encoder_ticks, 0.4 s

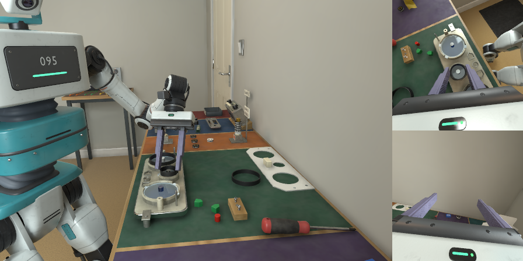R joints 41 53 26 139 -103 83 17, 428 -273 496, 91 41 -7, 42 -90 11, 128. L joints 20 36 -16 123 70 -99 145, 387 143 63, 9 -51 -86, -99 -17 0, 51. Torso joints 337. Base. Camera 737 -504 395, -35 89 -29, 93 36 -3
2510,2656,2342,3628,879,2991,2241,128,2270,2462,1864,3451,2841,921,3703,51,337,0,0,2048

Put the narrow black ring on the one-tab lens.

2510,2656,2342,3628,879,2991,2241,128,2268,2462,1863,3451,2839,923,3702,66,336,0,0,2048
